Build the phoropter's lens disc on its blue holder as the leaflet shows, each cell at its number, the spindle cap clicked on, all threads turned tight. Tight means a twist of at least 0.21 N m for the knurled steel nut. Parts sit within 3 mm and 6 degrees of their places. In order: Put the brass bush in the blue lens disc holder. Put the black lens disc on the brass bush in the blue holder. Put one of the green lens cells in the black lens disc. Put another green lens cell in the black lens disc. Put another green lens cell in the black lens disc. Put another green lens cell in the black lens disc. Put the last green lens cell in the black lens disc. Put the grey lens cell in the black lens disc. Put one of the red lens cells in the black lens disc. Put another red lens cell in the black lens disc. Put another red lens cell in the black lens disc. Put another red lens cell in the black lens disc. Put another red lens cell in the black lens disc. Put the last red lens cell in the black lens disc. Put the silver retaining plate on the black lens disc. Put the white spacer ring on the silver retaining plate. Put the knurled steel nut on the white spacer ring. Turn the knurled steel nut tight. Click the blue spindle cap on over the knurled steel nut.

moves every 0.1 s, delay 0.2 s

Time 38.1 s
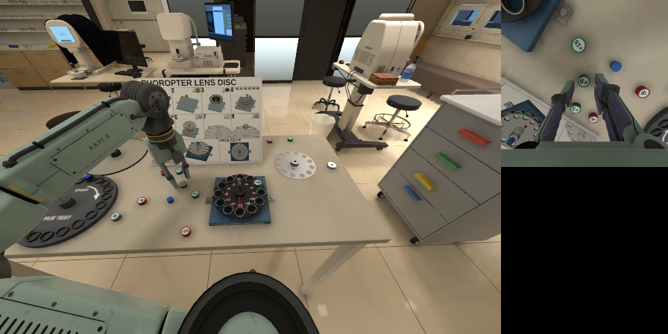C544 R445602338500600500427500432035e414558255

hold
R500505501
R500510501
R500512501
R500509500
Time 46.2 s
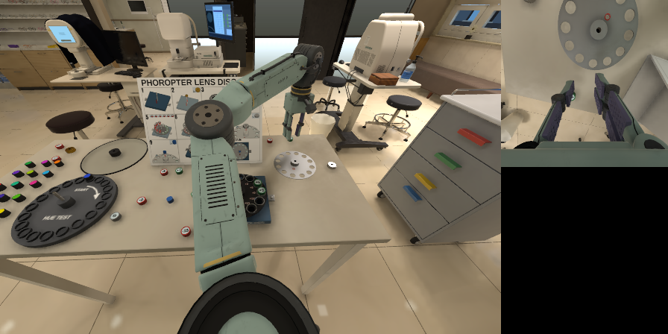C544 R543593391500600499405500468035e480552327

R504514523
R502513513
R500510506501501500500
R500507502
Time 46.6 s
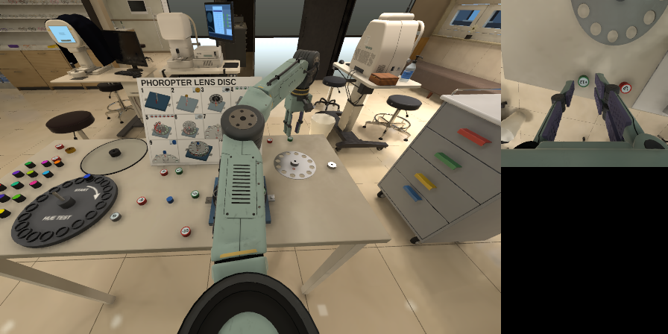C544 R546599404500600499404500470035e497557330

R500504500
R500502500
hold
hold
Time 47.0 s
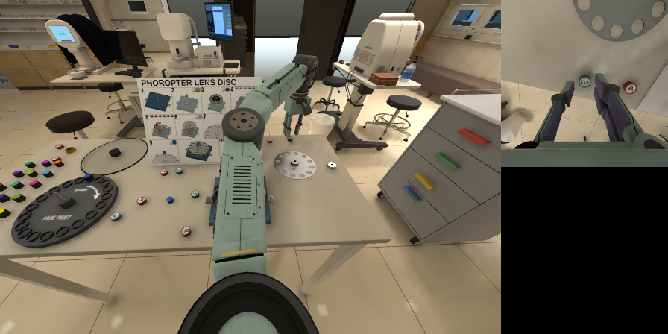C544 R546601405500600500404500471035e497558331

hold
R499506500
R499511501
R500512501
R500509500
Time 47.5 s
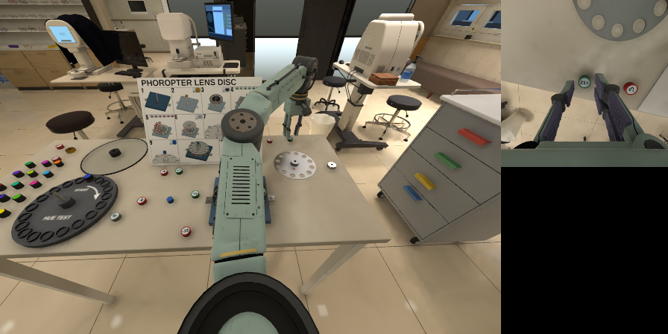C544 R546603405500600500404500471035e496559331

R500506500
R500504500
hold
hold
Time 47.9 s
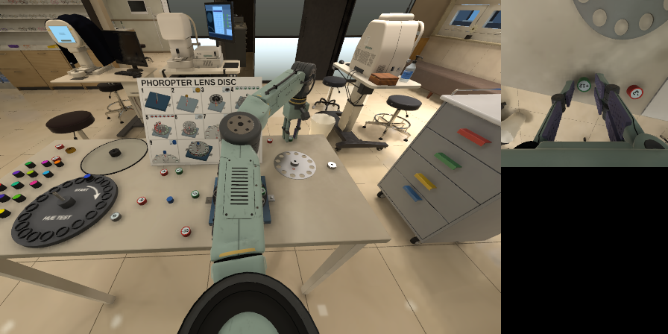C544 R546607405500600500404500471035e495561332

hold
R500500500500500501480
hold
R501500500500500500500
R500500500
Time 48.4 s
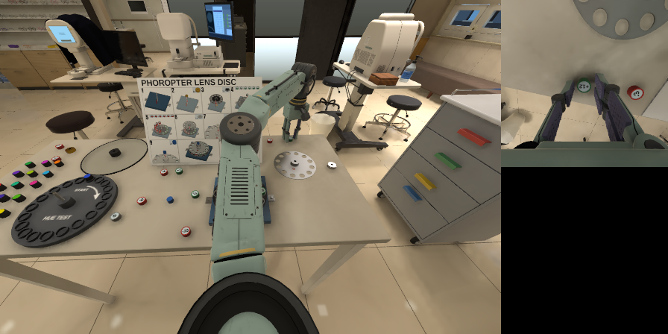C544 R546607405500600500404500471034e495561332

hold
hold
hold
hold
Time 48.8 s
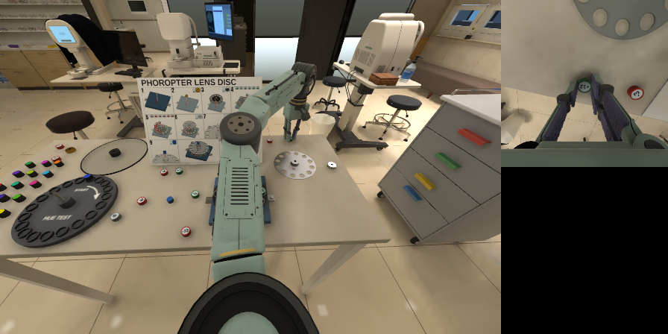C544 R546607405500600500404500471022e495561332

R500500500500500500490
hold
hold
hold
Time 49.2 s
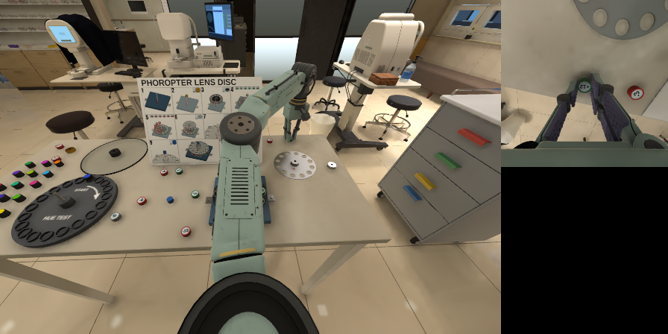C544 R546607405500600500404500471022e495561332

hold
R500489498
R499479494500501500500e498487496
R496476480500502500500e481482493
R492479466500503500500e463482490
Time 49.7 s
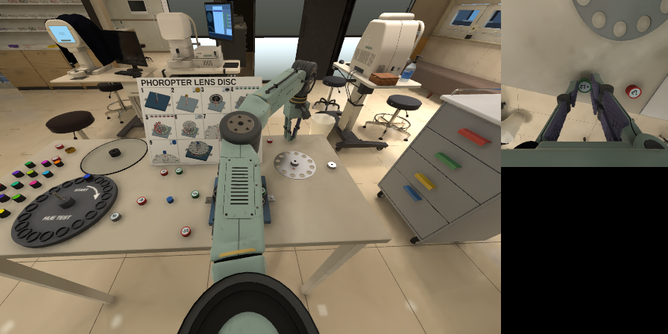C544 R546604404500600500404500471022e495560331

R489482456499503500500e455483486
R488485451499503500500
R487489449499503500500
R485491449498503500500
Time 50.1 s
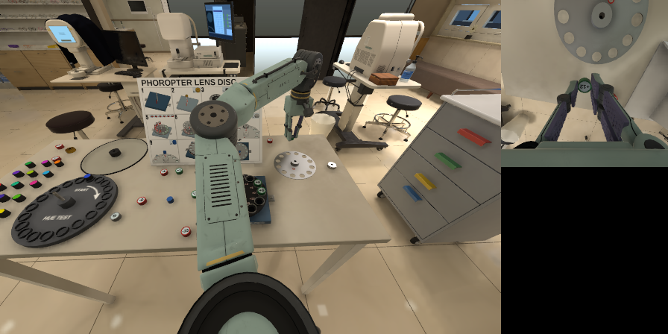C544 R543596390500600501403500475022e482553327

R484492450498503500500e463491480
R482492449498504500500e463490477
R480493450499504500500e464493476
R479495452499503500500e466496476
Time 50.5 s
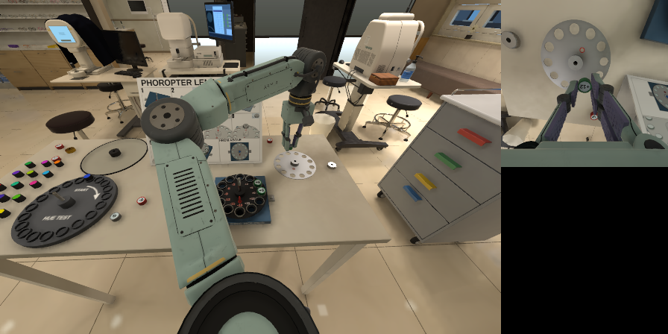C544 R536592368500600501402500480022e464548319

R478497453498503500500e467498475
R476497453498503500500e468498473
R474498452498503500500
R473499454499503500500
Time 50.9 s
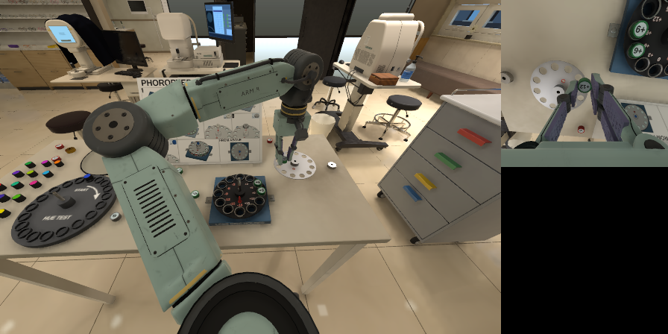C544 R527590347500600501401500485022e449546309

R471502456499503500500
R470504456499503500500
R474507462499503500500
R480510471498503500500e480511476
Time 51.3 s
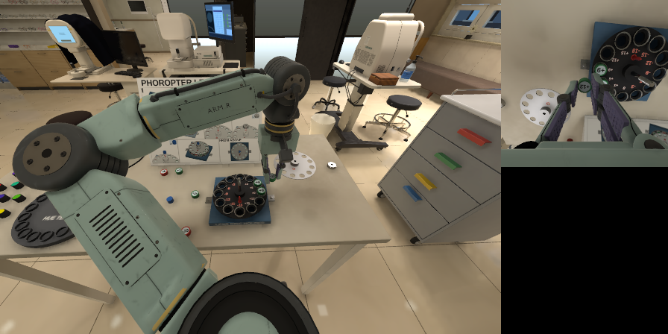C544 R515590328500600501401500489022e435548296

R487512482
R494511491499501500500
R498510497
R499507500
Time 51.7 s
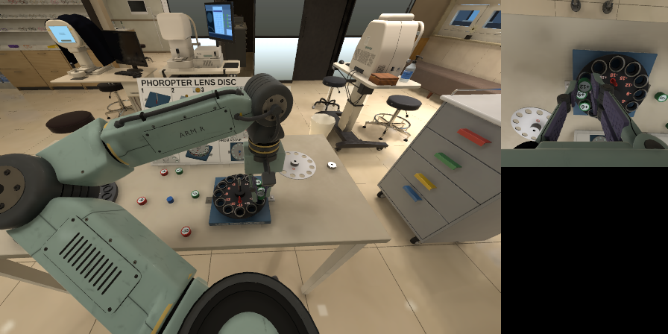C544 R508594317500600500400500492022e426553285

R500504501
hold
hold
R500500500
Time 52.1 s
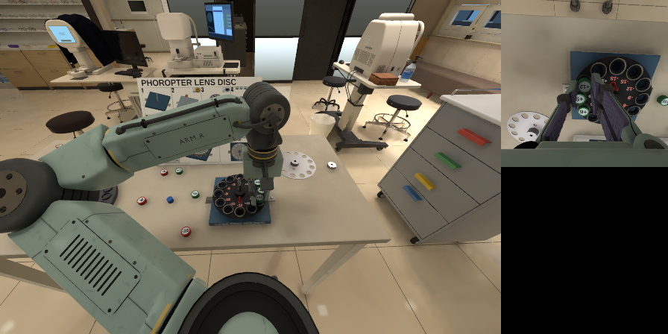C544 R508597317500600500400500493022e425555285

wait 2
R500502500
R500504500
R500504500
R500503500
R499502499
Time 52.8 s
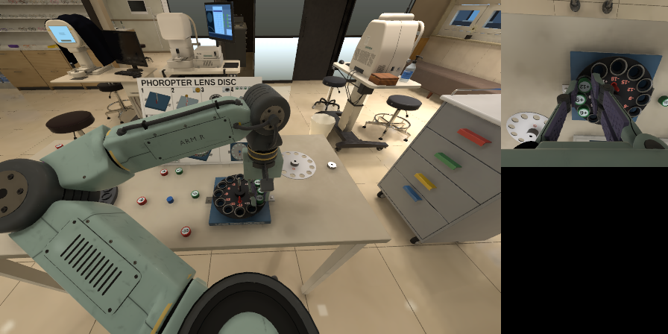C544 R508598317500600500400500493022e425555285

R499502499
R500501500
hold
hold
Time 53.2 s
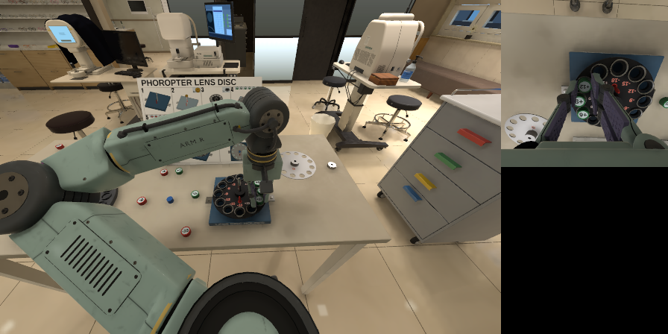C544 R507599317500600500400500493022e424556285

hold
R500500500500500500513
hold
hold
hold
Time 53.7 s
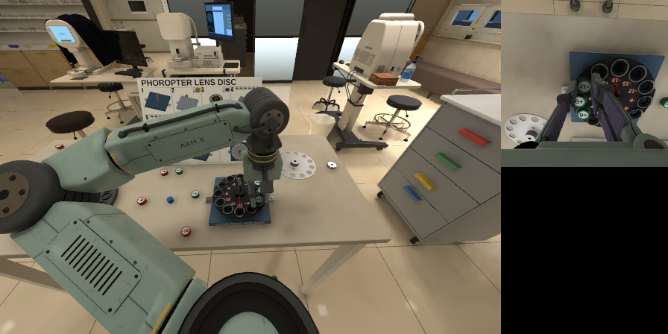C544 R507599317500600500400500493025e425556285

hold
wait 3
R498489498500504500500
R494479495500508500500
R480478489500511500500e491495477
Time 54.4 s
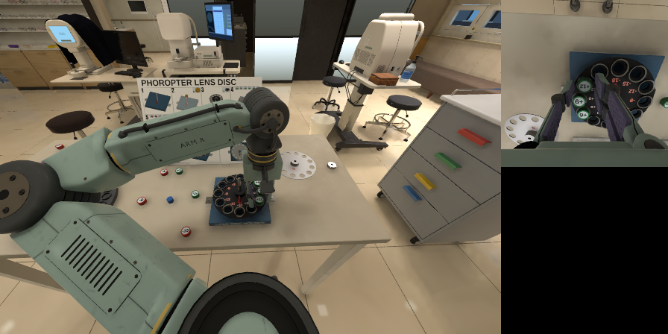C544 R508599317500600500400500493035e425556285

R465484485500513501500e482496457
R453490491500515500500e481500447
R447496501500517500500e484500444
R446501512500518500500e490498451
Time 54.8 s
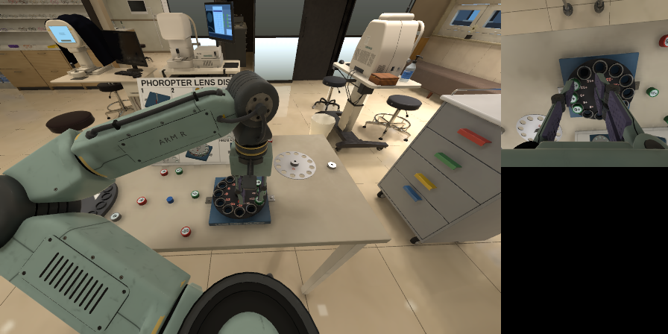C544 R499591313500600500400500508035e421555276

R447504519500518501500e494499464
R450508524500518501500e497501478
R453512527500517501500e499498485
R460515524500515501500e498503493
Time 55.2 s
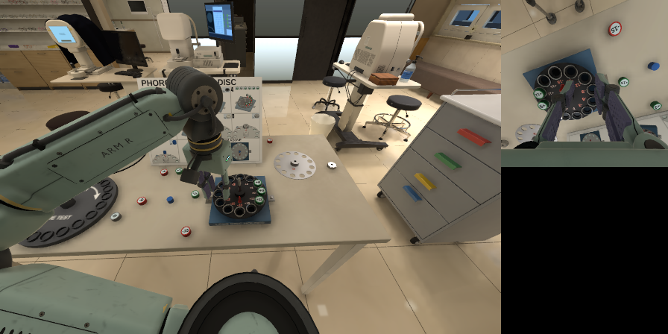C544 R477591317501600500406501533035e415555255

R469516519501513501500e497510500
R480517513501510501500e499505499
R490515508501507501500e502494496
R497510503e502493496
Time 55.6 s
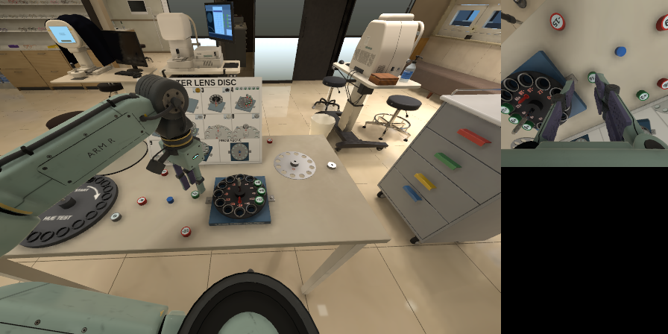C544 R460597326501600500416501554035e414558252

R499507501
R500504500
R501502500
hold
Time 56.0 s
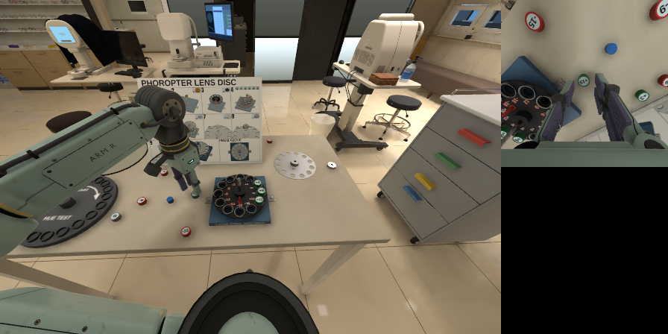C544 R457601328500600500419500559035e414556250

hold
hold
R500505500
R501510500
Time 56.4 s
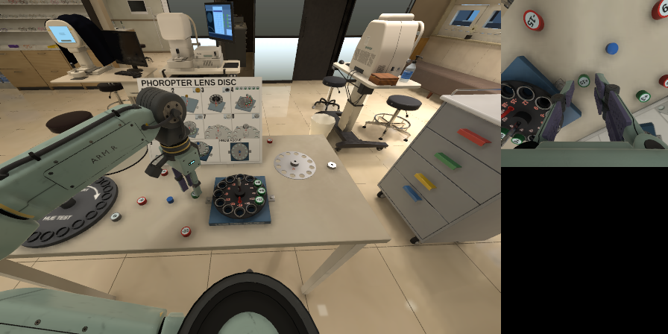C544 R457602328500600500419500559035e414556250

R501512500
R500510500
R500506499
R500504500
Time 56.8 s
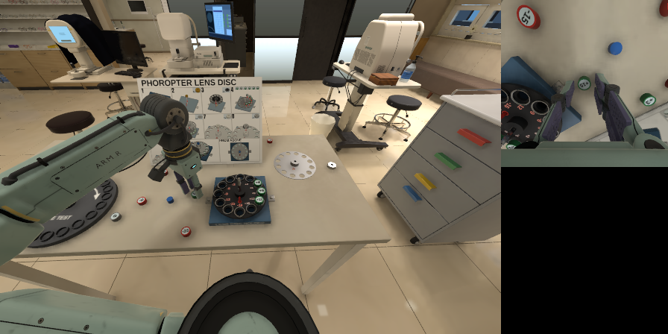C544 R458606328500600500419500559035e414558250

R500502500
hold
hold
R500500500499500500480
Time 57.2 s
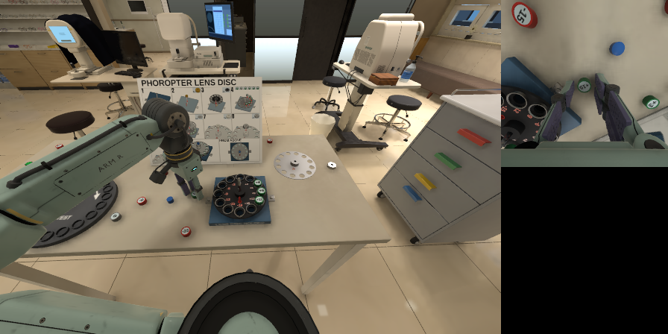C544 R458607328500600501419500559035e413559250

hold
R500500500500500500500
hold
hold
hold
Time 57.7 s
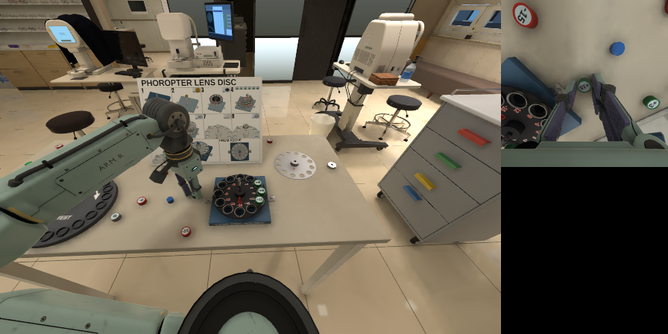C544 R458607328500600500419500559023e413559251

hold
R500500500500500500490
hold
hold
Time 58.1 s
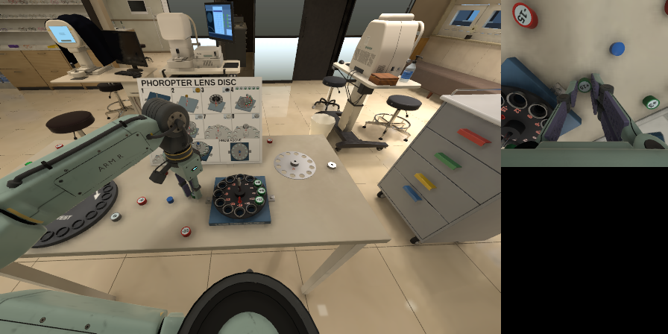C544 R458607328500600500419500559022e413559250

hold
hold
R500490500
R501479499e504487499
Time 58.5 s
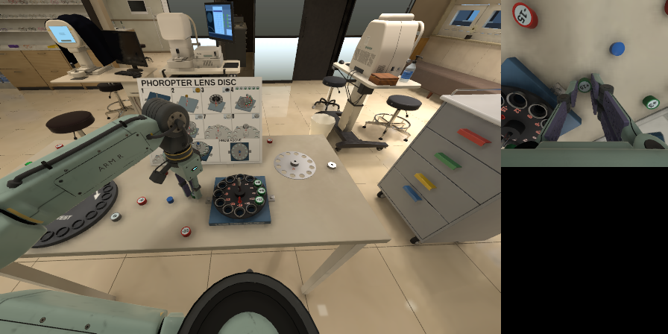C544 R458607328500600500419500559022e413559250

R507470494500499500500
R514466488500497500500
R523470482500496500500
R531477478499494500500e508479494
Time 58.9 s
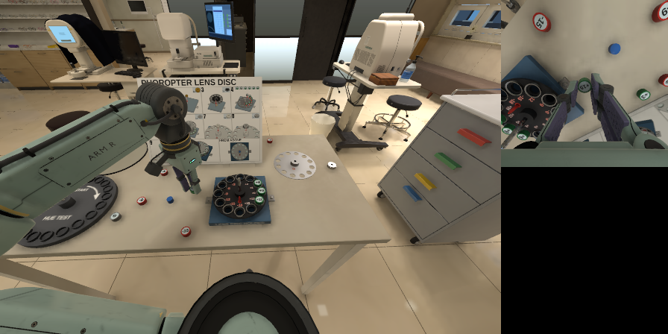C544 R460597326500600500418500558022e415555250

R538484476499493500500e508480497
R542488477499493499500e503493508
R544493481500493499500e502497517
R545497485499493499500e503499527
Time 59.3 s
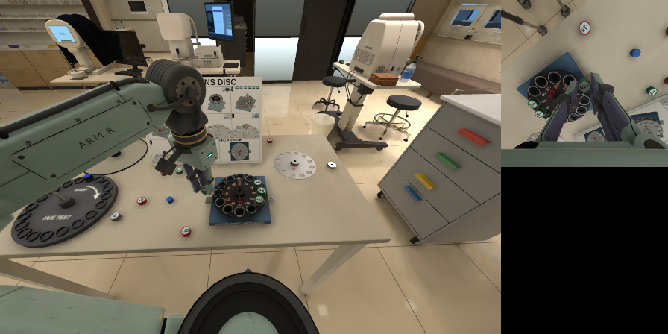C544 R473588317499600501414499550022e418546248

R547502489499494499500e507495533
R546507494500495499500e508499540
R537514498500496499500e507501536
R525519500500497499500
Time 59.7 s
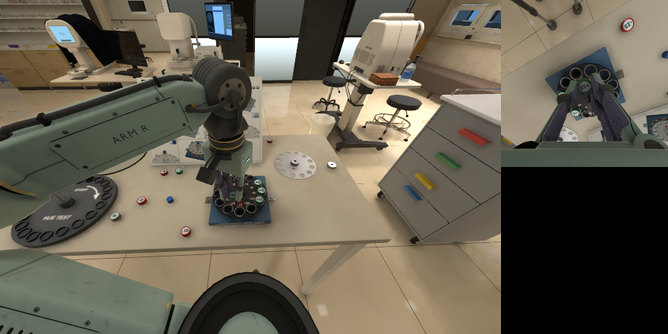C544 R493587311499600500409499542022e420544258

R513518500
R505515500
R501510500e497509504
R500507501e497512507
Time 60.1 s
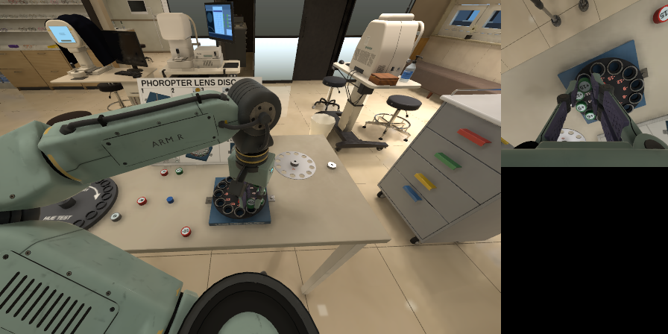C544 R502595311499600500408499539022e423544269

Re497512508
R500502500e498510507
Re499506505
hold
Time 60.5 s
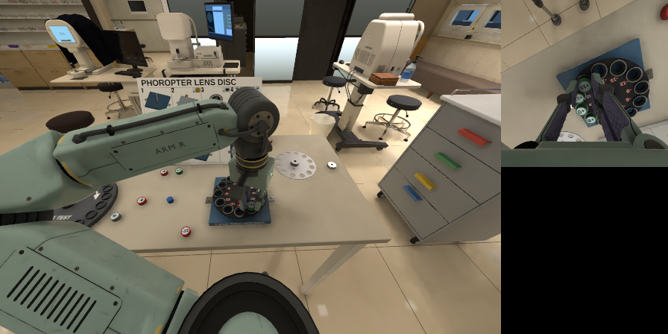C544 R502597311500600500408500539022e421549271

hold
hold
R500502500
R500504500
R500504500
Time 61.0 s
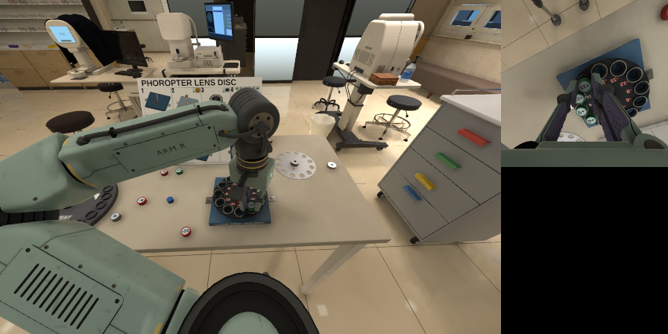C544 R502597311500600500408500539022e421550273

R500503500
R500502500
R500502500
hold
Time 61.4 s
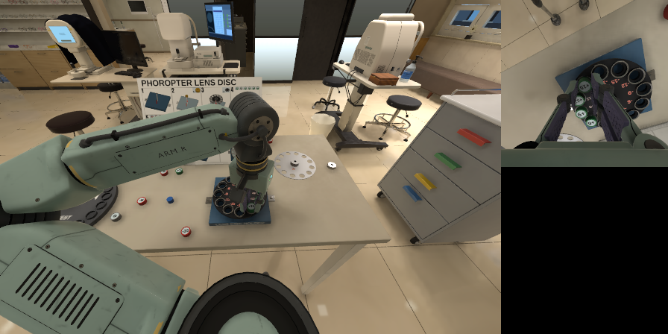C544 R502599311500600500408500539022e421551273

hold
hold
R500500500500500500513
hold
hold
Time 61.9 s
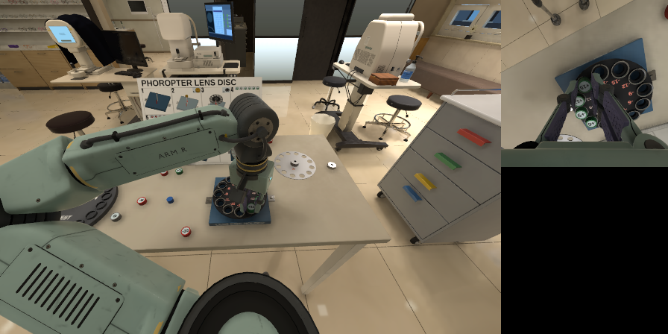C544 R502599311500600500408500539022e421551273

hold
hold
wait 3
R500489500
R497479500500499500500
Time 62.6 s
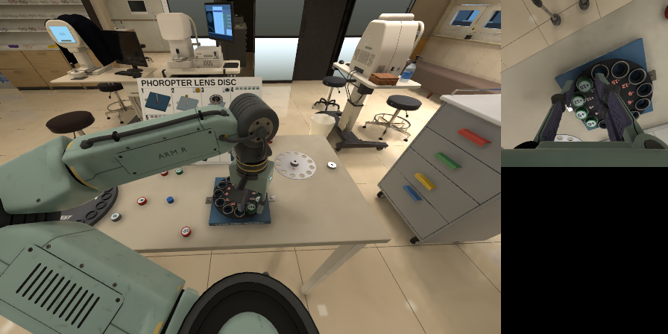C544 R502599311500600500408500539035e421551273

R485476499500496500500
R470479500499493500500
R458485506499489500500e488508468
R454493512500486500500e490509469
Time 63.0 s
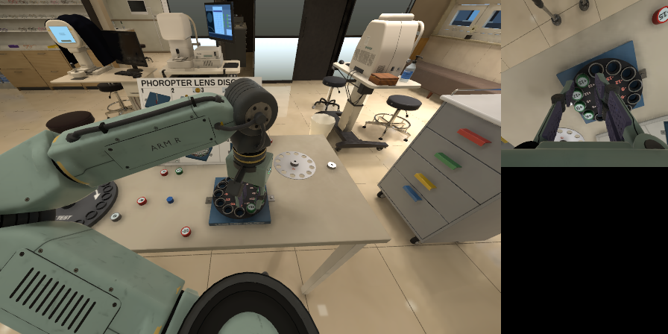C544 R499593311500600501407500537035e420550270

R452497519500484501500e492507474
R454500524500483501500e496504483
R456502528500482501500e498502490
R459503531500482501500e499501497
